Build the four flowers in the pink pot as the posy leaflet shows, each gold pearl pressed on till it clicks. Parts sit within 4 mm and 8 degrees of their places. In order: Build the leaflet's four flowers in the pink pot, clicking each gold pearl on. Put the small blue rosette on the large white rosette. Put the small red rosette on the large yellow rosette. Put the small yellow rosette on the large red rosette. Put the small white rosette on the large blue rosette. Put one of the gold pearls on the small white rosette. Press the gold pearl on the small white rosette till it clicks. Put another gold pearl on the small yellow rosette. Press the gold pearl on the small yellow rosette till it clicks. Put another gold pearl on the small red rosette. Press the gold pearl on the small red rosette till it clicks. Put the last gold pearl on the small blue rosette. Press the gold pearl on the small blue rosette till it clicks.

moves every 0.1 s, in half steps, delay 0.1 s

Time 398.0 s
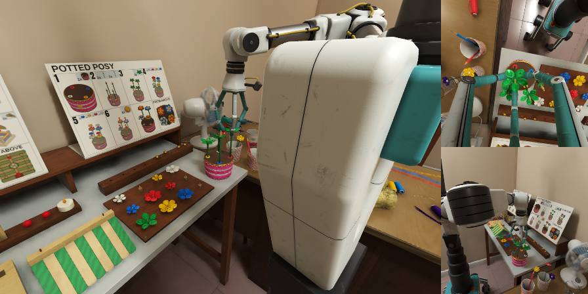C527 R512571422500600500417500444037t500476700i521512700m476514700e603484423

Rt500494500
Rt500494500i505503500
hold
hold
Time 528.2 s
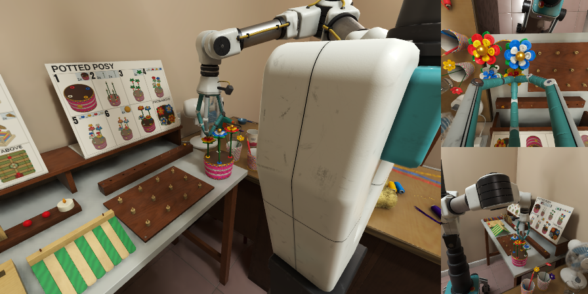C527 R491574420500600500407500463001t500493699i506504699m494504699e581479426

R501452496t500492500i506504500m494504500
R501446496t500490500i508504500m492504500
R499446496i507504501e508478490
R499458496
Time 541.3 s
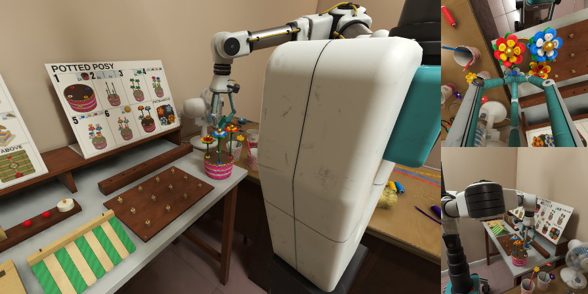C527 R501574432499600501401499490000t500494700i505503699m495503699e592484426

R503498495t500499500i500500501m501500500
R501486496i501501500m499501500
R501474496t500499500i501501500m498501501
R501458496t500496500i503502499m496502500
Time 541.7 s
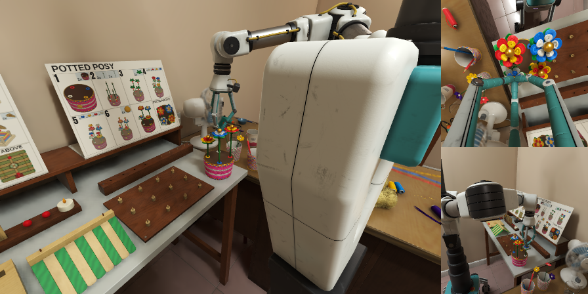C527 R502573432500600500400500490002t500493700i506504700m494504699e592484426

R501448496t500490500i508505500m491505500
R499446496t500490500i509505500
R499450496t500494500
R499466496e503484493
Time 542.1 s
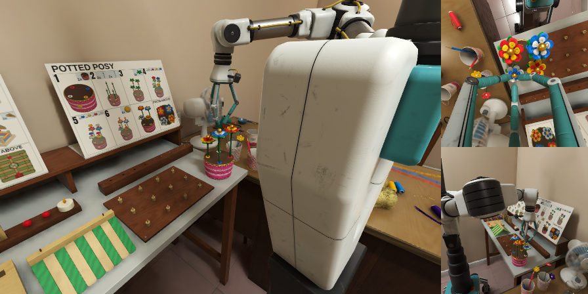C527 R502564432500600500400500490022t500482700i515509699m485509699e593481424

Re503490495
hold
hold
hold
R503472477502498500500
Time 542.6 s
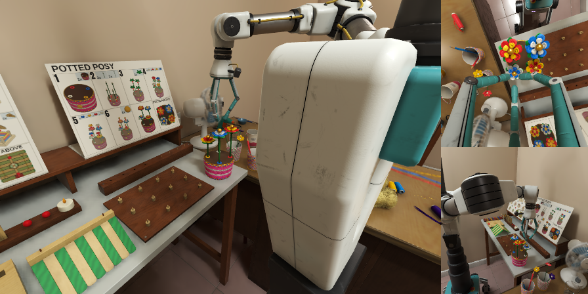C527 R502562432500600500400500490023t500482700i516509699m485509699e593479424

R504450452502496500500
R508440421500492500500
R512454399500490500500
R513478397500490500500e512480487
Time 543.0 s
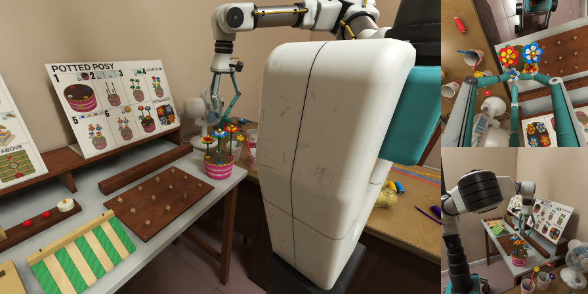C527 R502555423500600500401500487023t500482700i516509699m485509699e594476422

R512500410
R506506440
R502506469
hold
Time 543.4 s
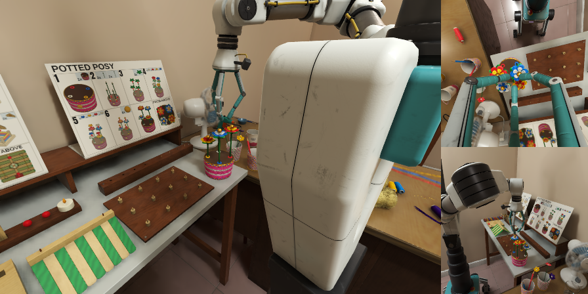C527 R504555410499600501401500484023t500482700i516509699m485509699e595473421

hold
hold
hold
hold
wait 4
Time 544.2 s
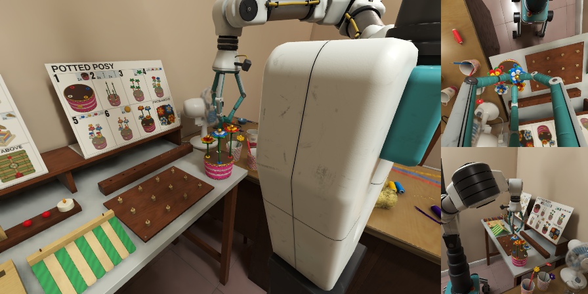C527 R504555409500600500401500484023t500482700i516509699m485509699e595474421

hold
R489500496
R481506498
R479516498
R485524499
R493520497
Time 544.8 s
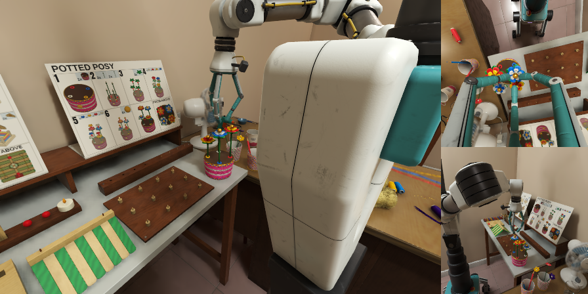C527 R502556409500600500401500484023t500482700i516509699m485509699e592473421

hold
hold
hold
hold
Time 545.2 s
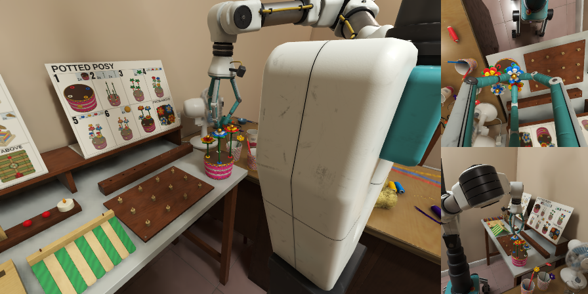C527 R501559409500600500401500484023t500482700i516509699m485509699e591474422

Rt500495500i496498500m504498500
hold
hold
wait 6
R499518496
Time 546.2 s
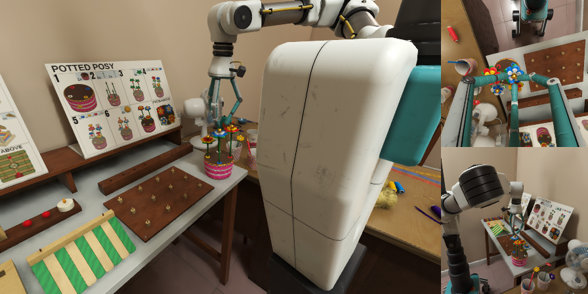C527 R501559409500600500401500484020t500477700i512507699m489507699e591474422

R497536496
R499538496
R500524498
R505510497
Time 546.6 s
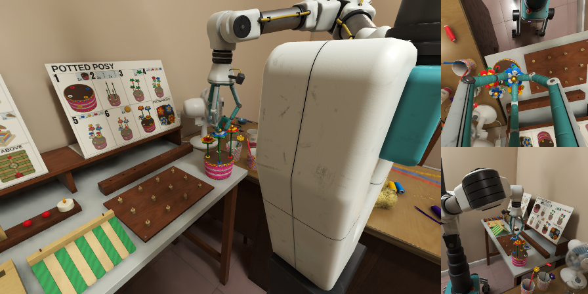C527 R501565409500600500401500484020t500477700i512507699m489507699e590477423

R510502498
R512498498
R510496498
hold
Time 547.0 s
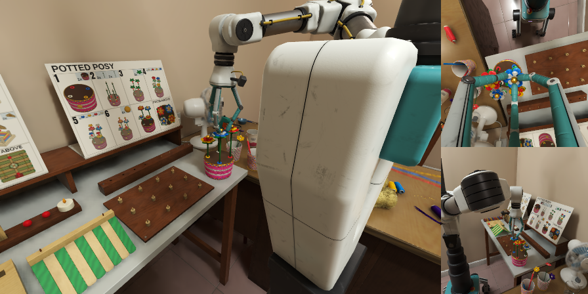C527 R503565409499600500401500484020t500477700i512507699m489507699e592478423

R504498497
hold
hold
hold
R502474500500494500500
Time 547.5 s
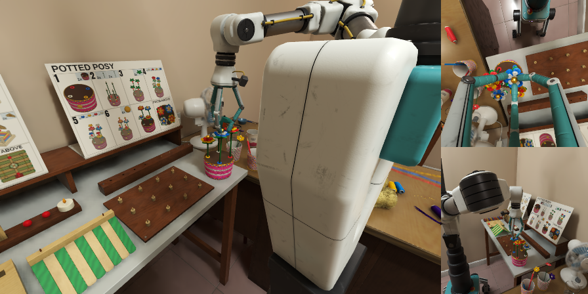C527 R503565410500600500401500484020t500477700i512507699m489507699e593478423

R504452501500486500500e516488490
R509446506500474500500e520490490
R515460511500466500500e521498492
R515478515500460498500
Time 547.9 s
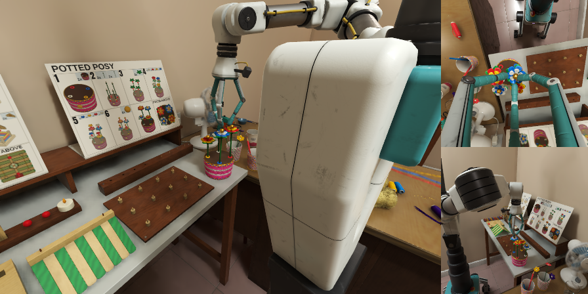C527 R505558411499600500404499471020t500477700i512507699m489507699e595476422

R513486516500458500500
R513490514500458500500
R513490512502458500500
R515494513502458500500
